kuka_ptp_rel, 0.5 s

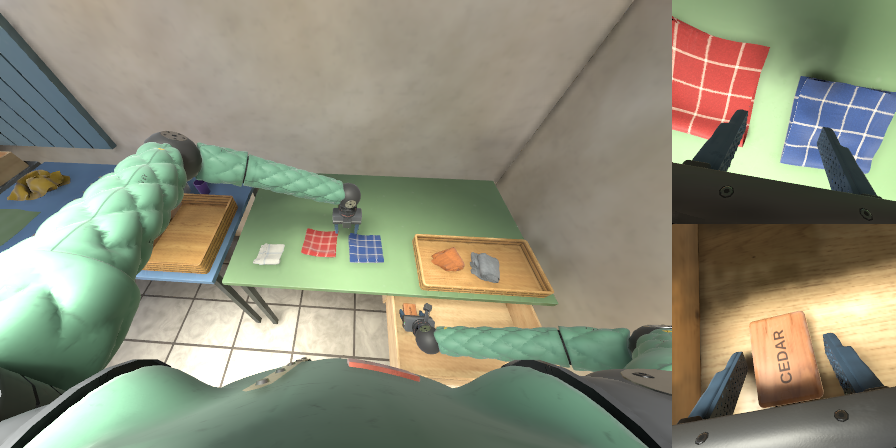R joints 22 57 -95 106 -27 -56 112, 425 -328 654, 64 -4 -77, -6 -100 0, 74. L joints 78 19 -114 94 75 -63 80, 693 -45 897, 0 0 -100, -3 -100 0, 69. Torso joints 914. Base. Head 0 52. Camera 138 -4 1665, 61 0 -79, 0 -100 0

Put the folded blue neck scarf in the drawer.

R: PTP_REL {A1 -0.68, A2 1.02, A3 0.08, A4 2.06, A5 -0.47, A6 -1.11, A7 -0.22}
L: PTP_REL {A1 -0.14, A2 -0.41, A3 0.10, A4 -0.07, A5 -0.13, A6 -0.15, A7 0.38}
